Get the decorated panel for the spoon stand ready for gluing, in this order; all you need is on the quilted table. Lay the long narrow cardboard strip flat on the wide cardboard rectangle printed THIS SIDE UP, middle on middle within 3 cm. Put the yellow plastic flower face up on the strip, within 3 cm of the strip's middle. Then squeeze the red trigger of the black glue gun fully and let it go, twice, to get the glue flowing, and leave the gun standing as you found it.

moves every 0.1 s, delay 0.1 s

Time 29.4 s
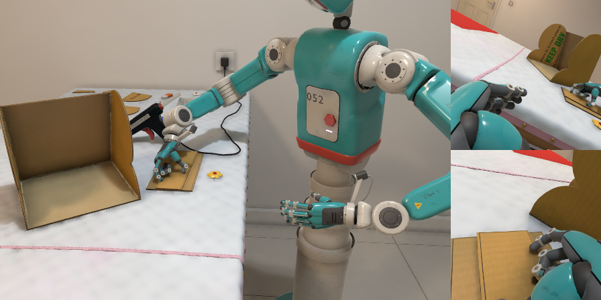C523 R469608449538582457425499434037t511499574i510563575m504529549r494527544l486526539e503571516 L537597404448516584585502553064t510508581i514431582m503430583r492430580l481431568e614564390

hold
Ri499499500
hold
Rt500500501
hold
Ri499498501
R502495501t500501500
R503487501
R510480504500502500500t499500499i500499500
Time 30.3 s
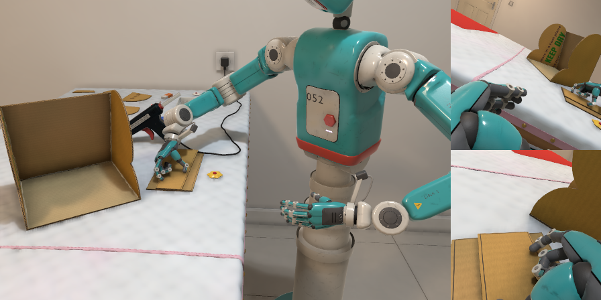C523 R469605449538582457425500434036t512500575i509561575m504529549r494527544l486526539e502569517 L537597404448516584585502553064t510508581i514431582m503430583r492430580l481431568e614564390

R522476508500504500500t498500500i501501500
R534481511500506500500
R544489512500507500500t499500500e519485526
R547494512499507499500e531504522
R543496514499507499500
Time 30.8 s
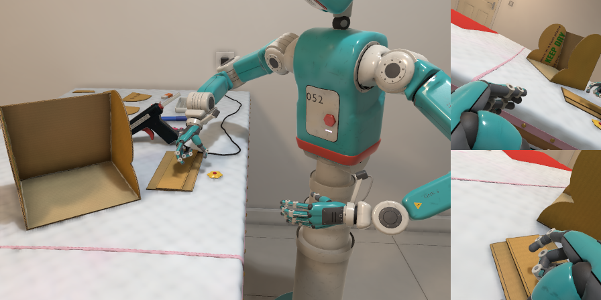C523 R486598454533582453419500442036t510500575i510562575m504529549r494527544l486526539e510562530 L537597404448516584585502553064t510508581i514431582m503430583r492430580l481431568e614564390

R530497511500506500500
R514498506
hold
hold
hold
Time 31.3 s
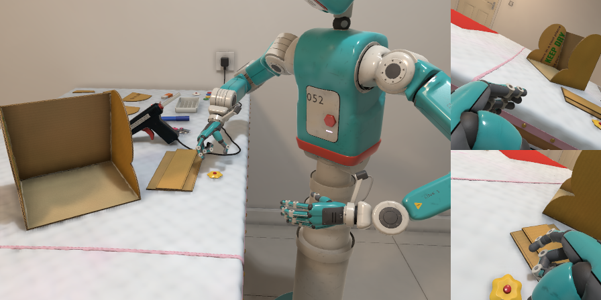C523 R494598457531582451416500446036t510500574i510562575m504529549r494527544l486526539e519565533 L537597404448516584585502553064t510508581i514431582m503430583r492430580l481431568e614564390

R501511499
R502521498
R503525498500499500500
R502523499
R501518500
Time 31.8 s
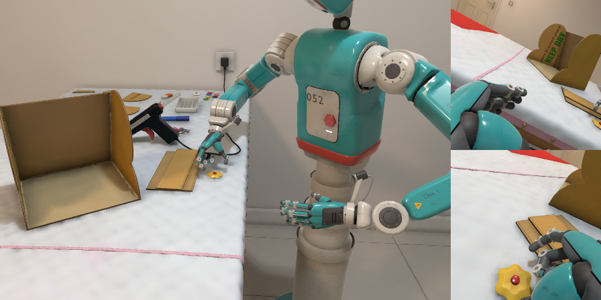C523 R494608456531582452416500446036t510500574i510562575m504529549r494527544l486526539e520569531 L537597404448516584585502553064t510508581i514431582m503430583r492430580l481431568e614564390

R501513501
hold
R501502501501500500500
hold
Ri499500500
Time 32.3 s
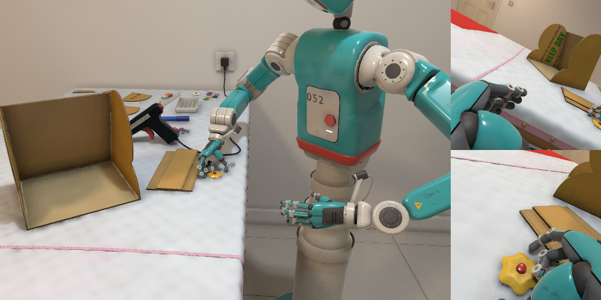C523 R494610456531582452416500446036t511500574i511563575m504529549r494527544l486526539e520570530 L537597404448516584585502553064t510508581i514431582m503430583r492430580l481431568e614564390

hold
Rt498506498i499495498
Rt499506498
Ri499494498
Rt499504499i500495499
Rt500505500i500495500
Ri500495500
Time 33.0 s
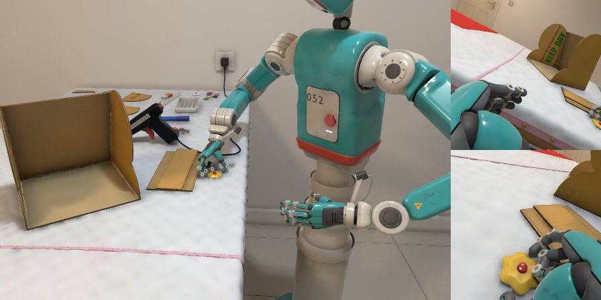C523 R494611456531582452416500446024t511508572i510555572m504529549r494527544l486526539e520570530 L537597404448516584585502553064t510508581i514431582m503430583r492430580l481431568e614564390

Rt500504500i500495500
Ri500495500
Ri501495501
Rt499498500i500499500
Rt499502500i500496499m500500499r500500499l500500499
Rt499504499i500496498m500500498r500500498l501500498
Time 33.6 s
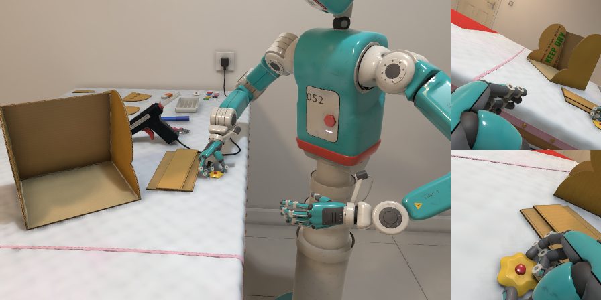C523 R494610456531582452416500446020t510509572i510550572m504529548r494527543l486526539e520570530 L537597404448516584585502553064t510508581i514431582m503430583r492430580l481431568e614564390

Rt500506499i501494499
Rm500500498r500500498
Rm500500498r500500498l500500498
Rt501507499i501494499m500500498
Rm500500498r500500498
R501499500m500500498l500500498
R501494500t500505499i500496499m500500498r500500498
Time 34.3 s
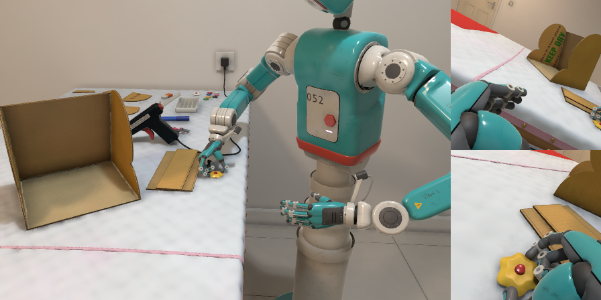C523 R494610456531582452416500446020t511510572i511550573m504529544r494526539l486526536e520570530 L537597404448516584585502553064t510508581i514431582m503430583r492430580l481431568e614564390

R500487501t500503499i500497499r500501499l500501499
R498479502l500501500
R493474503t500503500m500500501r499501501l500501501
R479479508500503500500
R465487513500505500500
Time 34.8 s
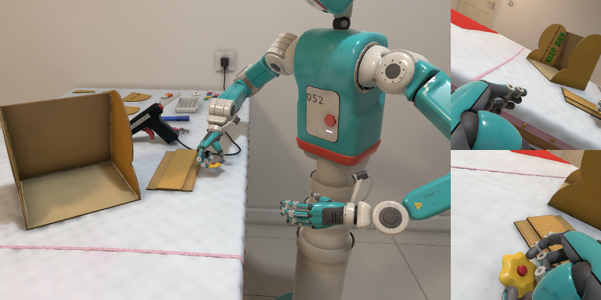C523 R492602457531582452416500446020t511510572i511550573m504529544r493527539l486527535e516564532 L537596404448516584585502553064t510508581i514431582m503430583r492430580l481431568e614564390

R458496515499506500500
R459501514499505500500
R466503512500504500500
R475502510500504500500
R487501506
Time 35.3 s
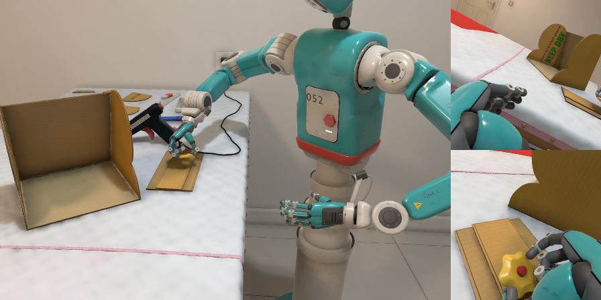C523 R472601463527582449411501454020t511510572i511550573m504529544r493528539l486527536e507556531 L537597404448516584585502553064t510508581i514431582m503430583r492430580l481431568e614564390

hold
R501499501
hold
hold
R503508501501500501500
R504516501
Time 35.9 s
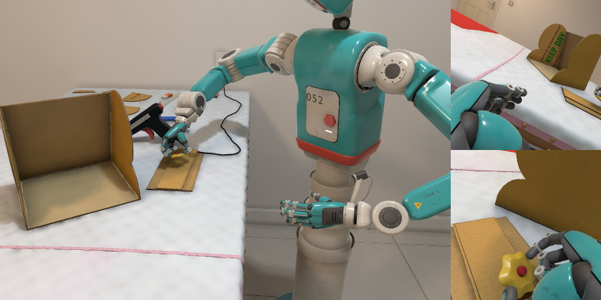C523 R470603464526582449411500455020t511510572i511550573m504529544r493528539l486527536e507556530 L537597404448516584585502553064t510508581i514431582m503430583r492430580l481431568e614564390

R503516501
R502512501e498504496
R502506500e497501497
Re499500499
hold
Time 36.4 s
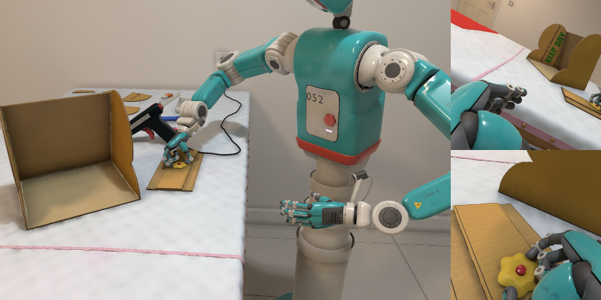C523 R470608464526582449411500455020t511510572i510550573m504529544r493528539l486527536e506557529 L537597404448516584585502553064t510508581i514431582m503430583r492430580l481431568e614564390

R501499501
hold
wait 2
Rt500502500i500498500
Rt499500500i500499500
Rt500498500i500502500
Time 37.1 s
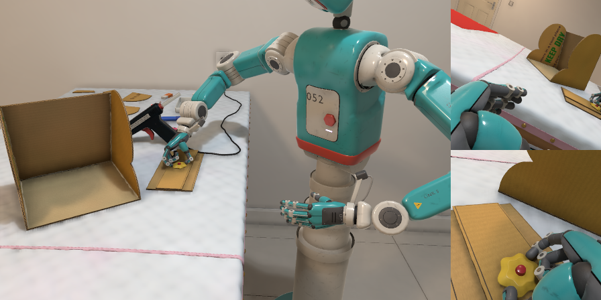C523 R470608464526582449411500455020t511510573i510550573m504529544r493528539l486527536e506557529 L537597404448516584585502553064t510508581i514431582m503430583r492430580l481431568e614564390

Rt500495500i500505500
Rt500491500i500511501m500500501r500500501l500500501
Rt500491501m500500503r500499502
Rt500495501m500500503r500499503
Rt499498500m500500503l500500501
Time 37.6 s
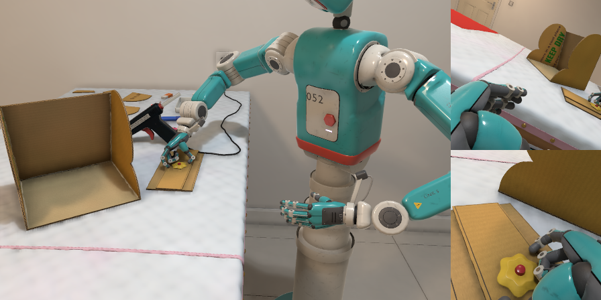C523 R470608464526582449411500455035t511500573i510561574m504529547r493527542l485527537e506557529 L537597404448516584585502553064t510508581i514431582m503430583r492430580l481431568e614564390

Rt499500500m500500502
Rr500500501l500500501
Rl500500501
Rt499500500
Rr500500501
R501498501t500499501i500501501l501499501
R501492501t500498501
R502485500t500498501
R502477500t499499501
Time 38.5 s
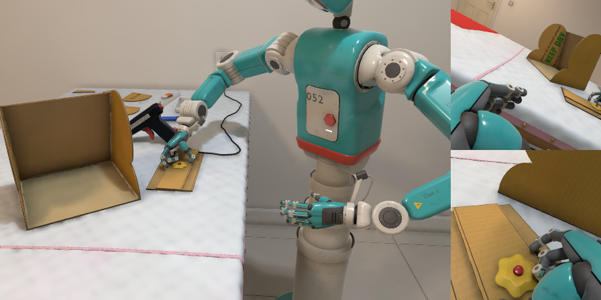C523 R470606464526582449411500455036t511499574i510562575m504529549r493526544l486526539e506555530 L537597404448516584585502553064t510508581i514431582m503430583r492430580l481431568e614564390

R501470501t499500500
R501466501
R502468501
R502479501
hold
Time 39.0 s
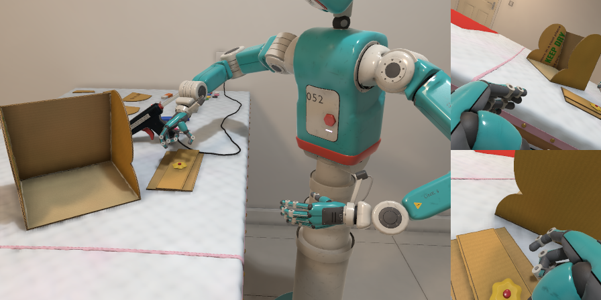C523 R471591464526582449411500455037t510499574i510562575m504529549r493526544l486526539e509554533 L537596404448516584585502553064t510508581i514431582m503430583r492430580l481431568e614564390

hold
hold
Ri500500501m500500501
Rt500499503i501502504m500501508
Rt500496506i503505507m499508522
Rt500494507i504504507m499526531
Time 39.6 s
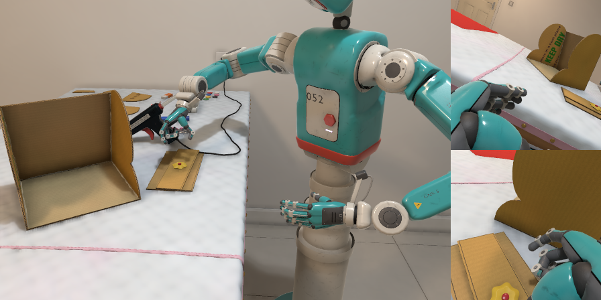C523 R471590464526582449411500455043t509496579i512567580m503531564r493526544l486526539e509554533 L537597404448516584585502553064t510508581i514431582m503430583r492430580l481431568e614564390

Ri504502504m500534525
Ri503501501m501532512
Rt501499500m501520502
hold
hold
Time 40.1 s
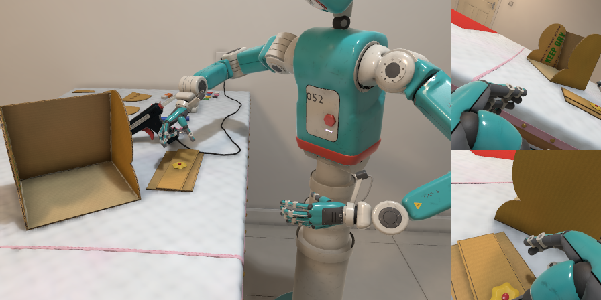C523 R471590464526582449411500455063t510492581i516569582m504569583r493526544l486526539e509554533 L537597404448516584585502553064t510508581i514431582m503430583r492430580l481431568e614564390

Rt501504501i500512494m499511498r500498495l500499497
Ri500513494m499516496
Ri500512493m499514496
Rt500502500i500510493m499510496r500500498
Rm500505498
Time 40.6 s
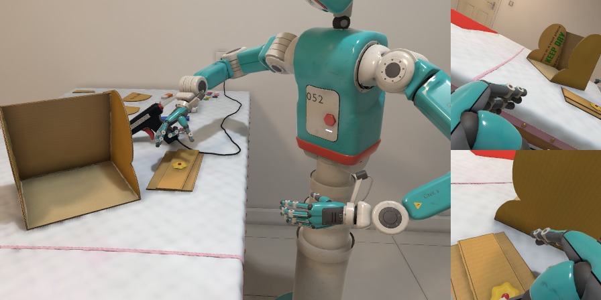C523 R471590464526582449411500455063t511497582i516584574m503586578r493525539l486525536e509554533 L537597404448516584585502553064t510508581i514431582m503430583r492430580l481431568e614564390

hold
hold
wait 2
Re501506499
Re504515497
Re507523495
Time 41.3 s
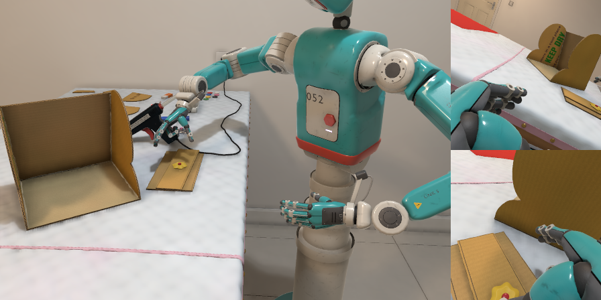C523 R471591464526582449411500455063t511497582i516587572m503588577r493525539l486525536e511557532 L537597404448516584585502553064t510508581i514431582m503430583r492430580l481431568e614564390

Re508526493
R501499500e508528490
Re508529487
Re508529484
Re508528481
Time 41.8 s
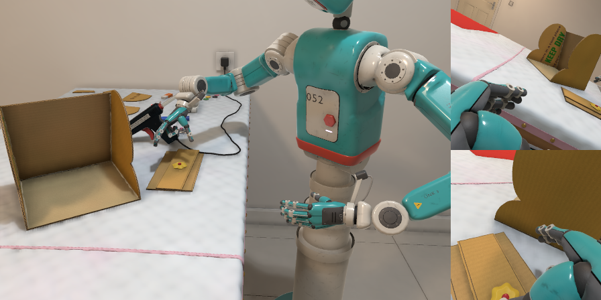C523 R471590464526582449411500455063t511497582i516587572m503588577r493525539l486525536e515572527 L537597404448516584585502553064t510508581i514431582m503430583r492430580l481431568e614564390

Re508527478
R499499502503499500500e502518482
R497498506510497501500e490501493
R495498509516495501500
R495498510519494501500
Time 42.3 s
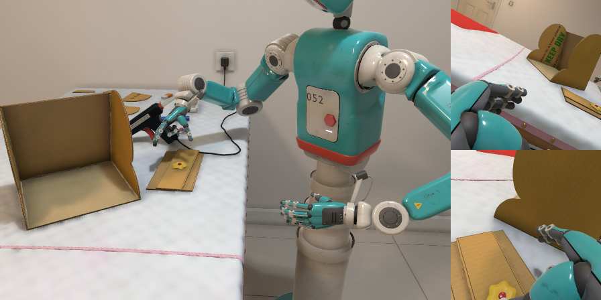C523 R469590466527588461413505452063t511497582i516587572m503588577r493525539l486525536e514577521 L537597404448516584585502553064t510508581i514431582m503430583r492430580l481431568e614564390

R495497509519494501500
R495497509519495501500
R495498509519495501500
R495498509519494501500
R495498509518494501500
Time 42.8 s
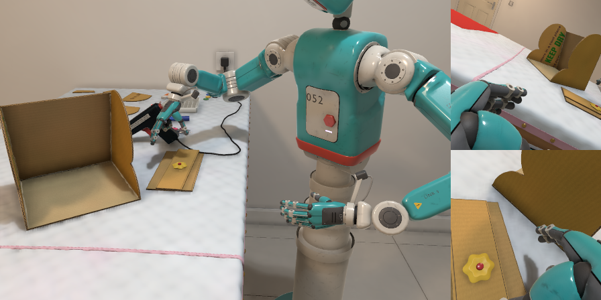C523 R466589471527596496418521447063t511497582i516587572m503588577r493525539l486525536e504566522 L537597404448516584585502553064t510508581i514431582m503430583r492430580l481431568e614564390

R495498509518494501500
R495498509519494501500
R495499510519494501500
R496499510518494501500
R496499509518494501500
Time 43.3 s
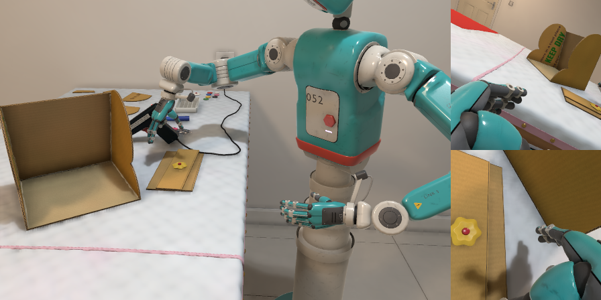C523 R463589477524592531423538449063t511497582i516587572m503588577r493525539l486525536e497558519 L537597404448516584585502553064t510508581i514431582m503430583r492430580l481431568e614564390

R496499509519494501500
R495499509519494501500
R496499509518495501500
R496499509518495501500
R496500509519494501500
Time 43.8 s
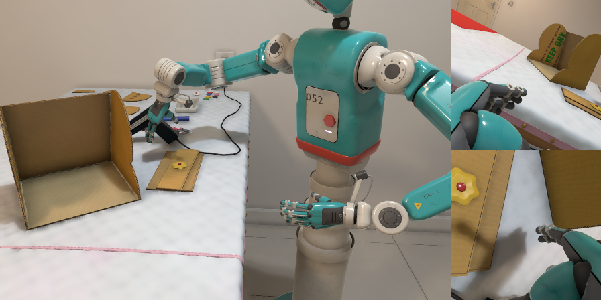C523 R460588482518576562427553457063t511497582i516587572m503588577r493525539l486525536e493559513 L537597404448516584585502553064t510508581i514431582m503430583r492430580l481431568e614564390

R496500509519494501500
R496500509518494501500
R496500509518494501500
R497500508519494501500
R498501506519494501500e495496491
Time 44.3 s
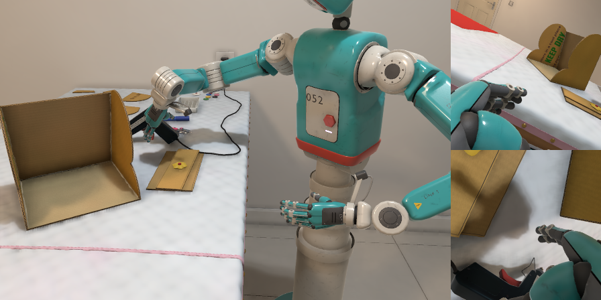C523 R457588487508551586430564469063t511497582i516587572m503588577r493525539l486525536e491560508 L537597404448516584585502553064t510508581i514431582m503430583r492430580l481431568e614564390

R499501505518494501500e493490492
R499501505518494501500e492488491
R499502505518494501500e492489489
R499502504519494501500e493490488
R498502507518495501500e495494490
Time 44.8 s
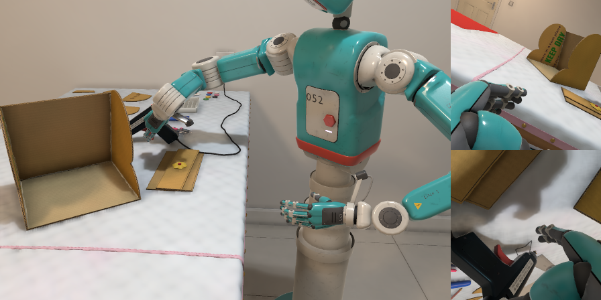C523 R455588489497519598431571484063t511497582i516587572m503588577r493525539l486525536e488554504 L537597404448516584585502553064t510508581i514431582m503430583r492430580l481431568e614564390

R494503513515496501500e498498495
R489509519511497500500
R484518523505498500500
R485519521
R492511512
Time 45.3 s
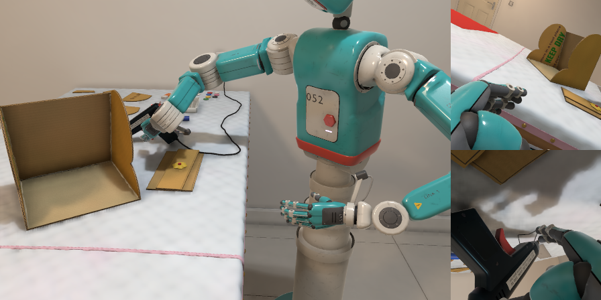C523 R448594498492503600431572493063t511497582i516587572m503588577r493525539l486525536e488555504 L537597404448516584585502553064t510508581i514431582m503430583r492430580l481431568e614564390

hold
hold
hold
R503500508500501500500
R505501516500502501500
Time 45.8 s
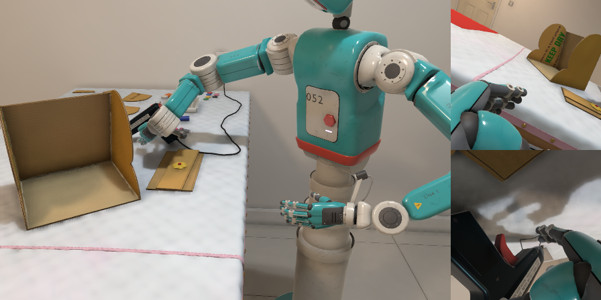C523 R448595500493503600431572493063t511497582i516587572m503588577r493525539l486525536e488555505 L537597404448516584585502553064t510508581i514431582m503430583r492430580l481431568e614564390

R505502519500502501500
R503502519
R501503516
R499503511
R497504506
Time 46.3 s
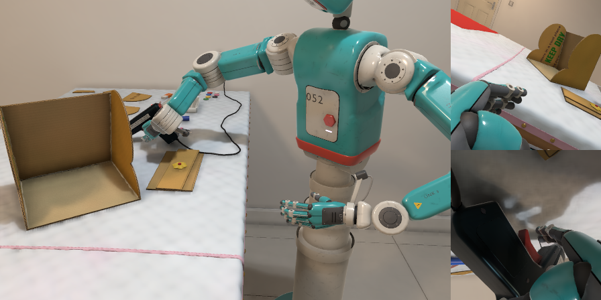C523 R449597509495503600430572494063t511497582i516587572m503588577r493525539l486525536e490554510 L537597404448516584585502553064t510508581i514431582m503430583r492430580l481431568e614564390

R497504502
R498503500
hold
Rt501502501
Rt501503501
Rt501505501
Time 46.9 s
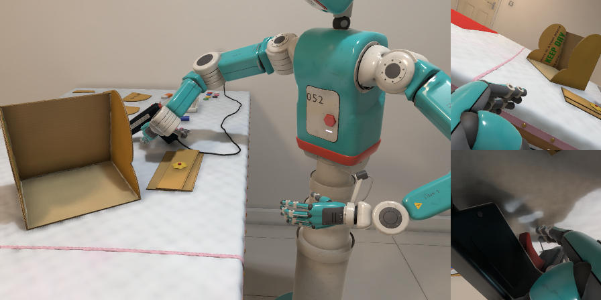C523 R447598509495503600430572494063t511495582i516587572m503588577r493525539l486525536e490555509 L537597404448516584585502553064t510508581i514431582m503430583r492430580l481431568e614564390

Rt499502500i500474511m501477505r500502505l500501504
hold
hold
Rt499503501i500492503m500498501
Rt500527500i499485502m500489501r500500499l501500499
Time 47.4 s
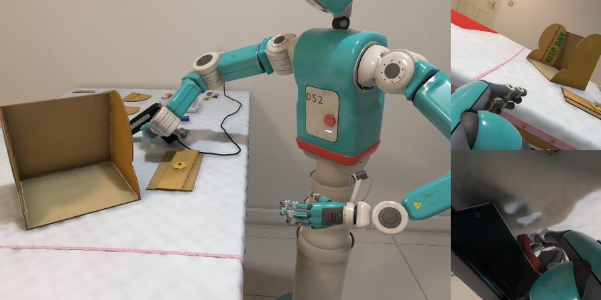C523 R447598509494503600430572494063t511494581i516569581m504570582r493527544l486526540e490555509 L537597404448516584585502553064t510508581i514431582m503430583r492430580l481431568e614564390

Rt503549490i498474501m500478499r500500498
Rt506559477i497466498m500469496l501500498
Rm499470495r500500498
Rt507553473i498471495m499470493r500500498l500500498
hold
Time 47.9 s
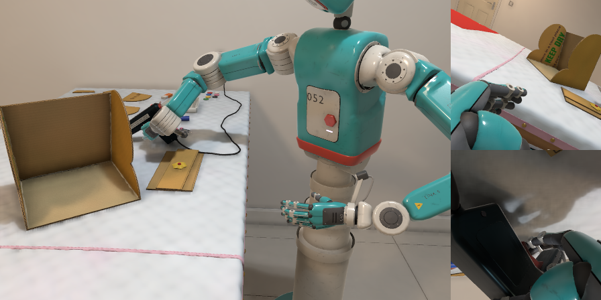C523 R448598509495503600431572494052t509501582i515561583m504565583r493527541l486526537e490555509 L537597404448516584585502553064t510508581i514431582m503430583r492430580l481431568e614564390

Rt508553474r500500498l500500498
Ri498473495m499472494
hold
Rt508554474m499473494r500500498l500500498
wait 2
Rt503531495i500505500m500507500r500500501l501500501
Rt500500499i502518495m501519496
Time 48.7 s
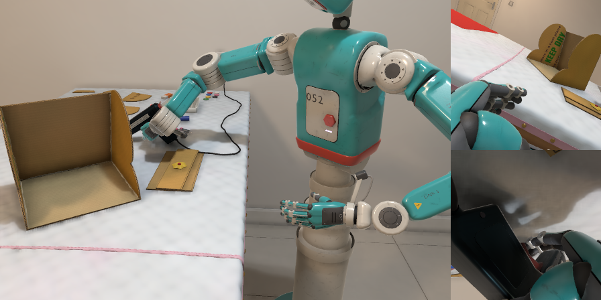C523 R448598509495503600431572494053t509501582i516562583m504566583r494526538l486526534e490555509 L537596404448516584585502553064t510508581i514431582m503430583r492430580l481431568e614564390

Rt500499500i503522492m501523493
Ri505519487m502522489
Ri504517485m500511495
Ri501505496m500499502
Ri500502498m499492505
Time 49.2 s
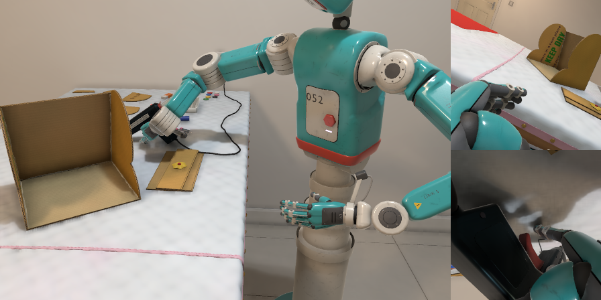C523 R448598509495503600430571494063t509499582i518587572m505592575r494526539l486526535e490555509 L537596404448516584585502553064t510508581i514431582m503430583r492430580l481431568e614564390

Ri501499500m499492505
Ri502498501
Ri502495503m500498501
Ri502494504
Ri500497503
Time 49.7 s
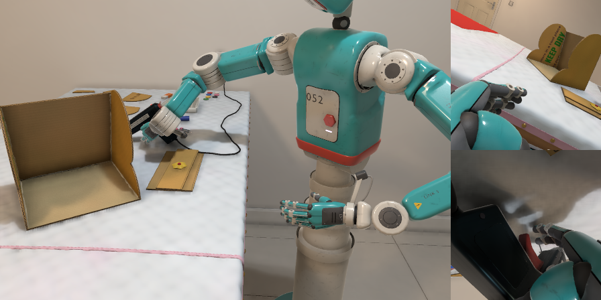C523 R447598509494503600430572494063t509498582i520582575m504584580r494526539l486526535e490555509 L537597404448516584585502553064t510508581i514431582m503430583r492430580l481431568e614564390

Ri499501500
Rt501500500i495479507m500481503r500500505l500500504
Ri496481507
Ri497484505
Rt500514502i498491503m500495501r500500501
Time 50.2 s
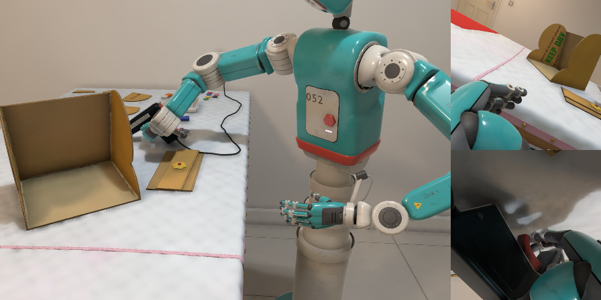C523 R447598509494503600431572494063t510495581i517570581m504570582r494526544l486526539e490555509 L537597404448516584585502553064t510508581i514431582m503430583r492430580l481431568e614564390

Rt501539495i498483503m500486500r500500498l500500499
Rt504555481i498472501m499475498l500500498
Rt507556474i497468499m499470495
Rt508553473i498471497m499469494r500500498l500500498
Rt508551472m499469493
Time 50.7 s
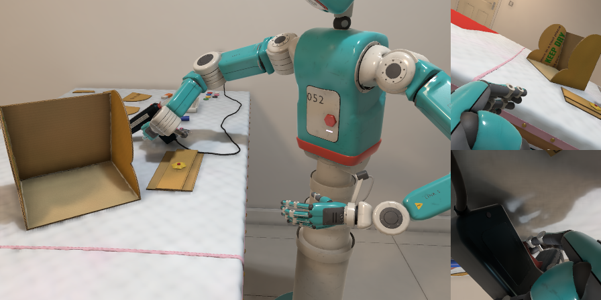C523 R448598509495503600430572494051t508503582i517562583m504566583r494526541l486526537e490555509 L537597404448516584585502553064t510508581i514431582m503430583r492430580l481431568e614564390

Rr500500498
Ri497474497m499471494r500500498l500500498
Rt509552473
Rt506543485i499491501m500486499r500500501l501500500
Rt501513500i502513497m501516497r500500501
Rt500499500i505522491m501523492
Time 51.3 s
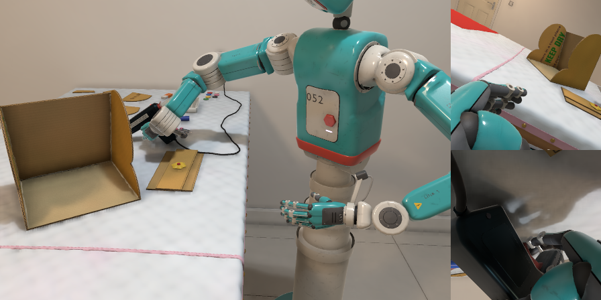C523 R448598509495503600430572494052t507503582i516563583m504567583r494526540l486526535e490555509 L537596404448516584585502553064t510508581i514431582m503430583r492430580l481431568e614564390

Rt500499500i506520489m501522490
Ri507514488m501516492
Rt500502500i502508493m500502500
Ri500506495m500495505
Rm499492506
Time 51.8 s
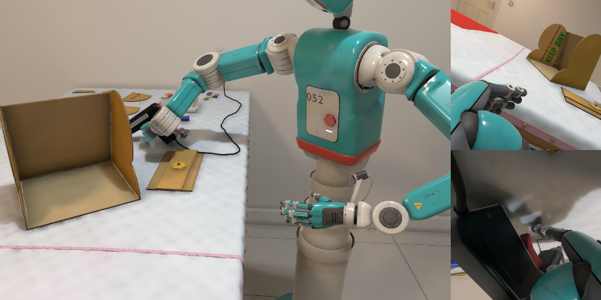C523 R448598509495503600430571494063t507501582i520585573m505590576r494526540l487526536e490555509 L537597404448516584585502553064t510508581i514431582m503430583r492430580l481431568e614564390

Ri499504496
Ri500502498
Ri501501499m500499500
Ri502499501
Ri503497503
Ri504494504
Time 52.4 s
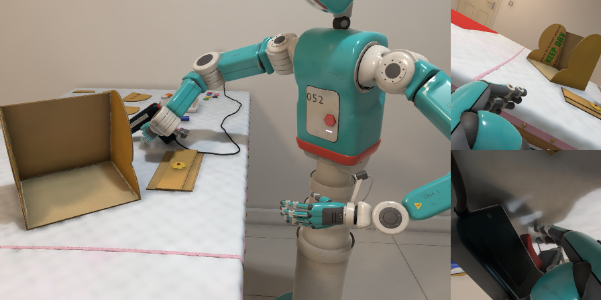C523 R447598509495503600430571494063t507501582i520585573m504585579r494526540l487526536e490555509 L537597404448516584585502553064t510508581i514431582m503430583r492430580l481431568e614564390

Rt512488499i496492506m498498501r500499499l500499500
Rt521482494i493495503
Rt522481492i494501500
Rt504488494i496505496m500499500
Rt493494498i497509494
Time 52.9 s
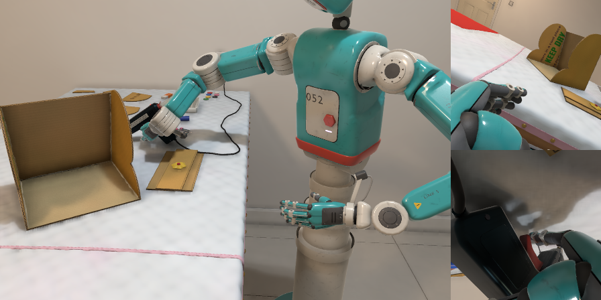C523 R447598509494503600430572494063t528485577i515578578m502583580r494525539l486525536e490555509 L537597404448516584585502553064t510508581i514431582m503430583r492430580l481431568e614564390

Rt490496499i500505497
Ri502501499
hold
hold
Rt500499499
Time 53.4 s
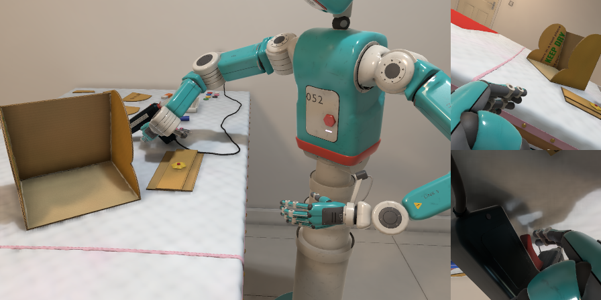C523 R447598509495503600430572494063t518479575i515582575m503582580r494525539l486525536e490555509 L537597404448516584585502553064t510508581i514431582m503430583r492430580l481431568e614564390

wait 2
R501498494
R501496486
R502493477
R505489473
R513480476499501500500
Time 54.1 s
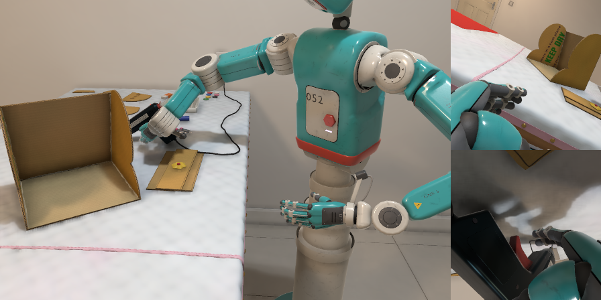C523 R448596502494503600430572494063t518479575i515582575m503582580r494525539l486525536e488556504 L537597404448516584585502553064t510508581i514431582m503430583r492430580l481431568e614564390

R521472482497502501500
R521470488492503503500e498483507
R517471492488505505500e497474507
R514473495487506505500e497472505
R512476496488506505500e499474506
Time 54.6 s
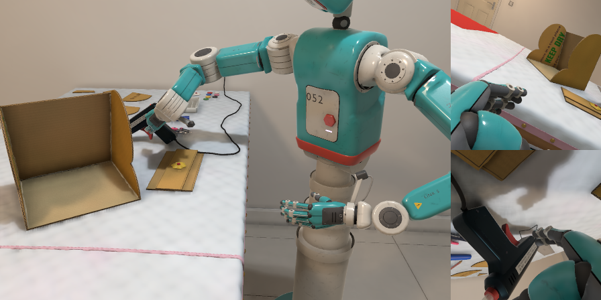C523 R457582494500518598426566488063t518479575i515582575m503582580r494525539l486525536e488546508 L537597404448516584585502553064t510508581i514431582m503430583r492430580l481431568e614564390

R508485498492504503500e500485503
Re500494501
hold
hold
hold
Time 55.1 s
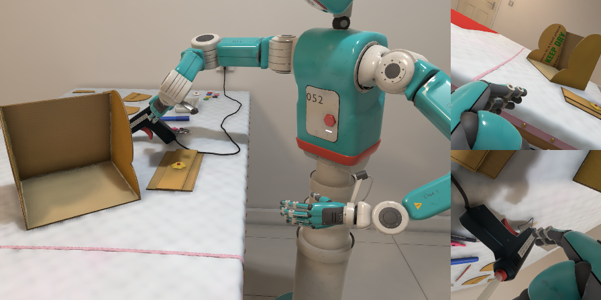C523 R459578493503525597424563486063t518479575i515582575m503582580r494525539l486525536e488542509 L537597404448516584585502553064t510508581i514431582m503430583r492430580l481431568e614564390

hold
hold
hold
hold
hold
